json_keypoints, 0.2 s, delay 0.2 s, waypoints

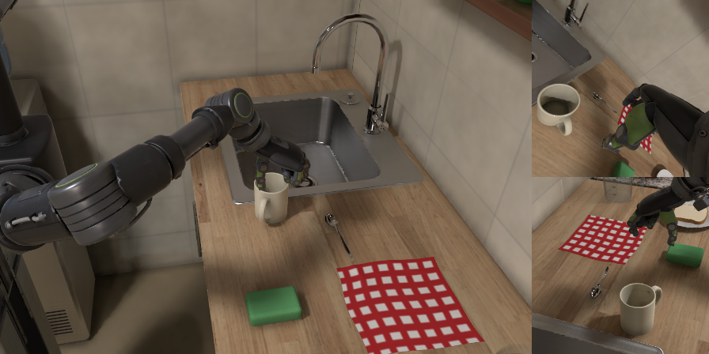R 553 -65 180, 0 0 -100, 100 0 0, 48, tips 16 5 113, 18 87 106, 6 50 71, -12 46 63, -26 44 58. Camera 356 -856 800, 16 78 -60, 98 -19 1
{"arm": {"points": [552.9, -65.1, 300.3, 518.7, -64.9, 180.4, 586.4, -64.9, 180.2], "thumb": [16.2, 4.6, 113.1], "index": [17.6, 86.9, 105.5], "middle": [6.2, 50.2, 71.0], "ring": [-12.1, 46.2, 63.4], "little": [-26.2, 44.2, 57.9]}}

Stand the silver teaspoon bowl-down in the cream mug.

{"arm": {"points": [625.2, -77.1, 254.6, 603.8, -77.0, 134.6, 646.4, -76.9, 134.6], "thumb": [18.5, 23.4, 97.4], "index": [19.9, 71.8, 97.4], "middle": [5.9, 50.0, 71.5], "ring": [-11.9, 45.9, 64.5], "little": [-25.7, 44.0, 59.5]}}
